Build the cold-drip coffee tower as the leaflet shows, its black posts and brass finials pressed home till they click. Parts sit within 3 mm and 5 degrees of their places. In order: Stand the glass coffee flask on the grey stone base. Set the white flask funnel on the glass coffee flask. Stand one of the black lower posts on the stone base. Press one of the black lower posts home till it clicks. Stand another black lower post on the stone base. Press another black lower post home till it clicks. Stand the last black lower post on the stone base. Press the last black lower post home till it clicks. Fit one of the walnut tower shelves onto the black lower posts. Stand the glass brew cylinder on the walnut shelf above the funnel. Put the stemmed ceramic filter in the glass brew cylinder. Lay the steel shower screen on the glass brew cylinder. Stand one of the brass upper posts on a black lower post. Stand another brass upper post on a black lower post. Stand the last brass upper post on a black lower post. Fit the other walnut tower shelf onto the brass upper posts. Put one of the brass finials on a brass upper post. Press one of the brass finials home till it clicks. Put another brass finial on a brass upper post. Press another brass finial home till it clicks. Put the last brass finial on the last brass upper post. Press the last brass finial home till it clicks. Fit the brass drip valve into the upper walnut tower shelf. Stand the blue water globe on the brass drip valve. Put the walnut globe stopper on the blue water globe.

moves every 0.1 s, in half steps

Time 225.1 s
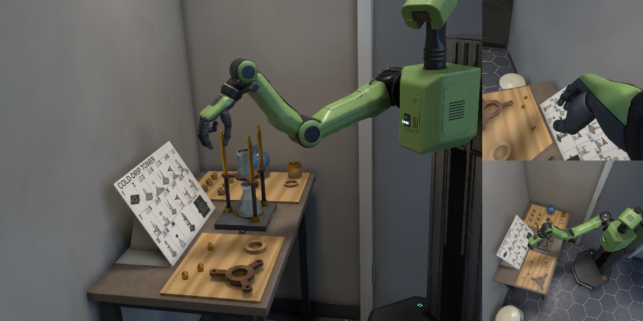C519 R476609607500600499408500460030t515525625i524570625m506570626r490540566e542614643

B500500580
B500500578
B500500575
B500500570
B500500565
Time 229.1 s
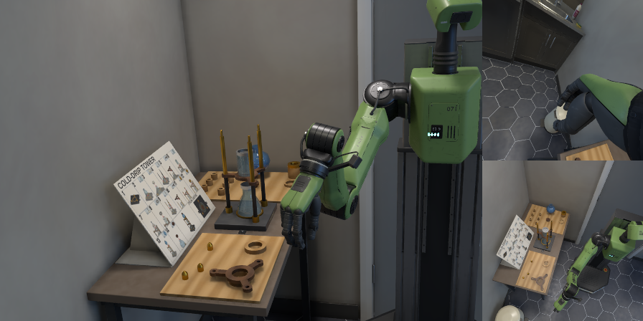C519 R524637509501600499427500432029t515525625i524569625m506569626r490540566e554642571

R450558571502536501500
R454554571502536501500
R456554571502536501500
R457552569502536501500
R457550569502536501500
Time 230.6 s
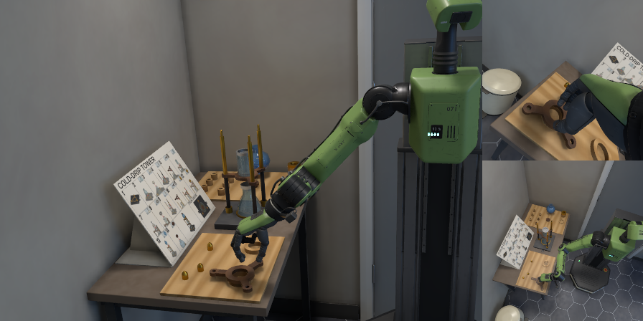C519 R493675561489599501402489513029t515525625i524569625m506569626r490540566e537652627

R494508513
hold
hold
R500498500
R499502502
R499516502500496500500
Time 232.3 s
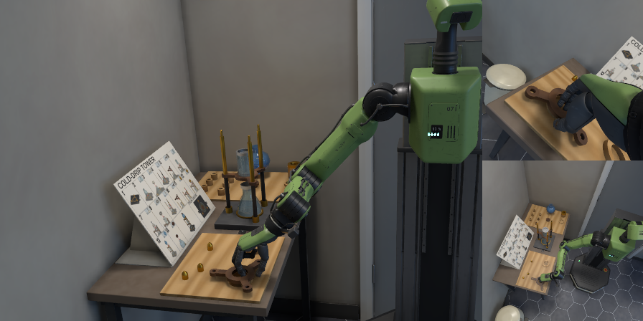C519 R493688564488599501401488503021t515530625i522566626m504566626r490540566e539653635

Rt501512500i499495501m498495501
Rt501509499i500495500m500495501
Rt501514497m500495500
Rt501517495i499495500m500494500
Rt500517495m500493499
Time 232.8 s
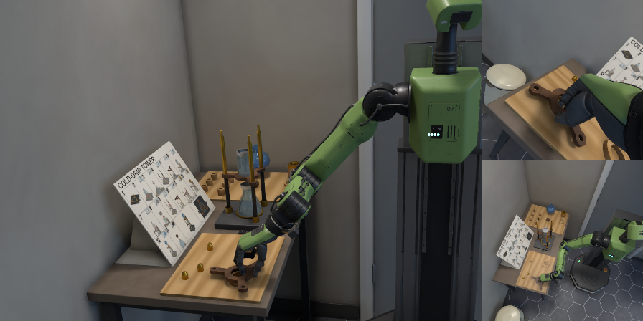C519 R493688564488599501401488503012t516538625i522565627m503564629r490540566e539653635

hold
R500500500t498513496i500493499
Rt497510496
hold
hold
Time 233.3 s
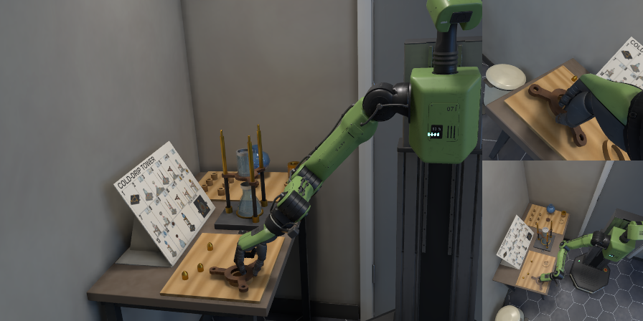C519 R493688564488599501401488503012t514537625i521564628m503563629r490540566e539653635

hold
hold
R501502498
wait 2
R501486498500504500500
R502470494500508500500
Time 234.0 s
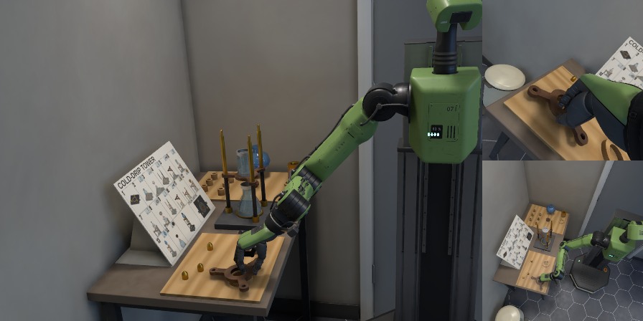C519 R493686564488599501401488505012t513537625i521564628m503563629r490540566e539653635

R503458490499504502500
R506450487501498502500
R511438480503486505500
R518428470502478507500
R525422459500474506500
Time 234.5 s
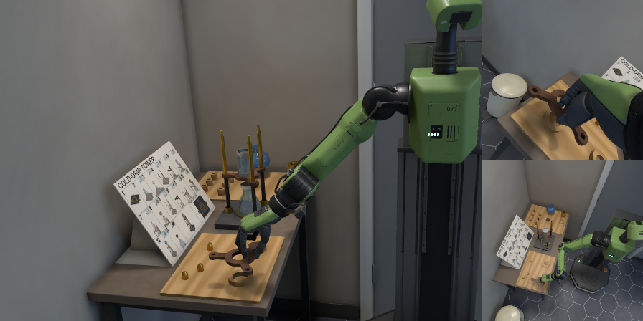C519 R496669558483599500402483495012t513537625i521564628m503563629r490540566e536651630

R530420450501472504500
R533424445501472502500
R534426443499472502500
R533432445498474501500
R532440451500476500500
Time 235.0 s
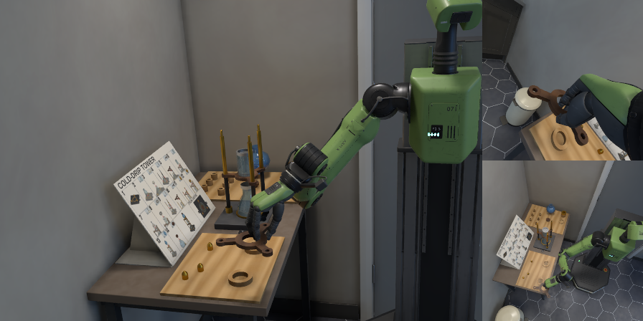C519 R504649543482598496407481470012t513537625i521564628m503563629r490540566e537651614

R526450457500480500500
R522460464500484500500
R515472475500488500500
R510480484500492500500
hold
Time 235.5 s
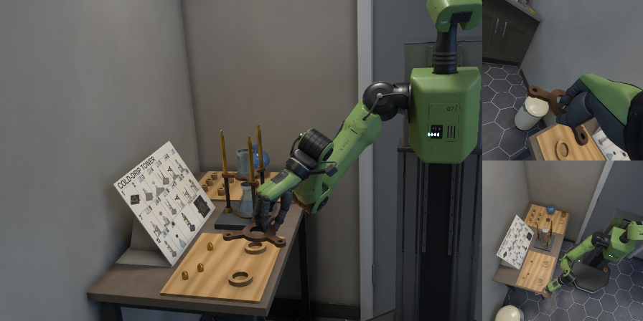C519 R509641535483598494411482458012t513537625i521564628m503563629r490540566e539650601

hold
R500500500
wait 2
R500492500e499494502
R500480500e499482502
R502466501e499468502
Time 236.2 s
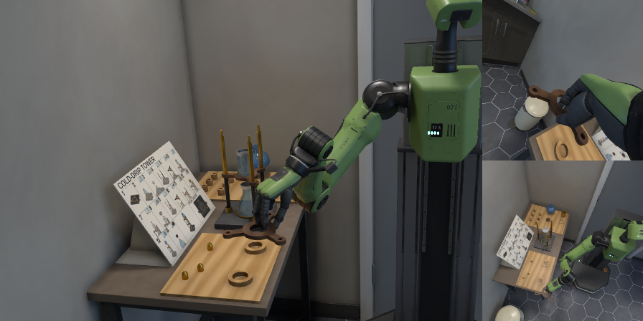C519 R509639535483598494411482458012t513537625i521564628m503563629r490540566e539648601

R502456501e500458500
R500448500e499454496
R500450500e497454495
R500454500e499458498
R500460500e499460502
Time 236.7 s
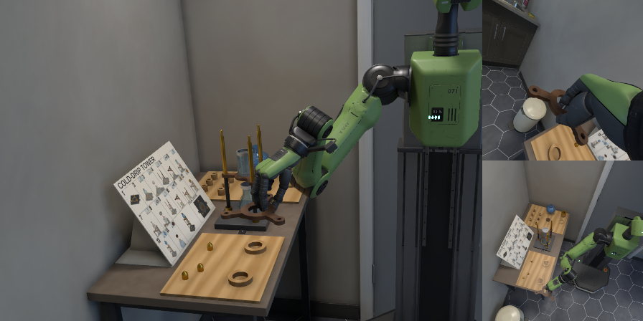C519 R509626535483598494411482459012t513537625i521564628m503563629r490540566e539636600

R500458500e499460502
R500458500e499458502
R500458500e499458502
R500458500e499458502
R500458500e499460502
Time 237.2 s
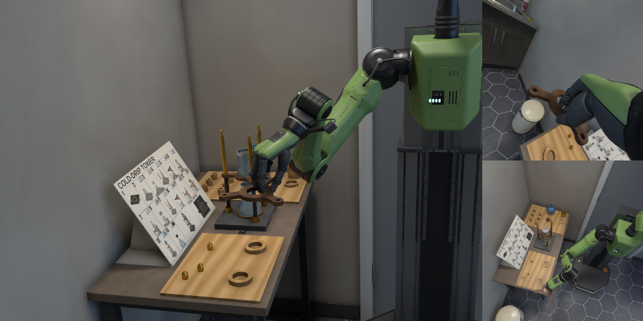C519 R509614535483598494411482459012t513537625i521564628m503563629r490540566e539624600

R500458500e500460500
R502462501e501462502
R502472501e502466509
R500486500e502482509
hold
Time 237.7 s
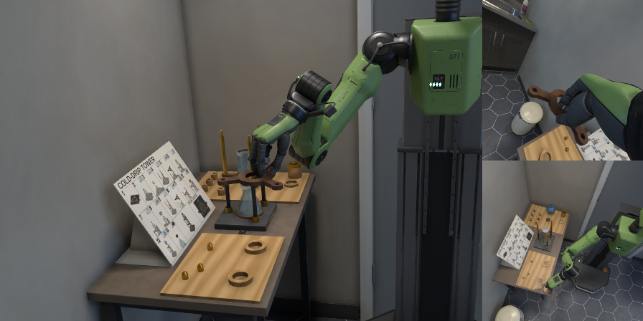C519 R509606535483598493411482458012t513537625i521564628m503563629r490540566e539615601

hold
hold
hold
hold
B500500497
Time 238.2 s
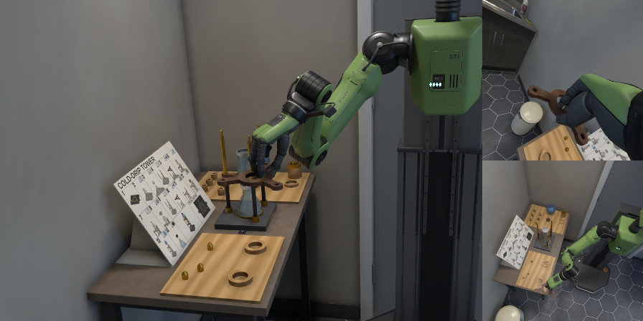C519 R509606536483598494411482459012t513537625i521564628m503563629r490540566e539615601

B500500491
B500500483
B500500475
B500500467
R499498502 B500500460
